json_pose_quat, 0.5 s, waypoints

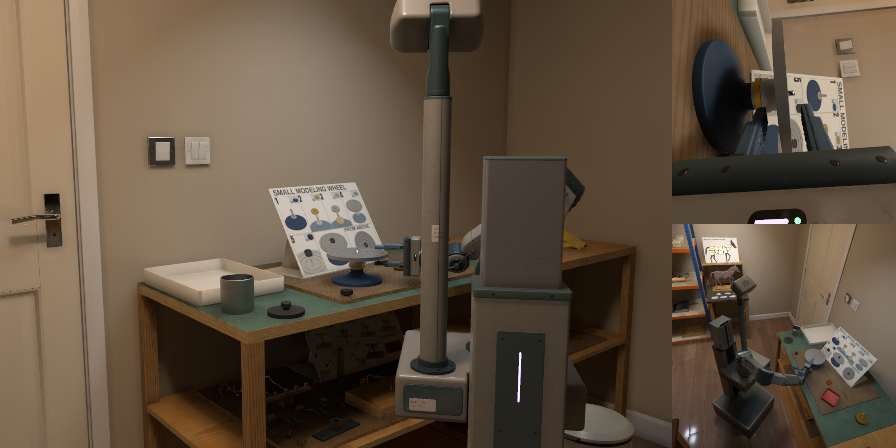R 510 321 93, 1 100 0, 0 0 100, 36. Base. Camera -1281 130 419, 98 17 -13, 17 -98 0
{"arm": {"position": [0.510, 0.321, 0.093], "rotation": [0.003, 0.002, 0.707, 0.707], "gripper": 0.036}, "base": [0.000, 0.000, 0.000]}

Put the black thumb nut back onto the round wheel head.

{"arm": {"position": [0.508, 0.264, 0.101], "rotation": [0.031, -0.025, 0.721, 0.692]}}
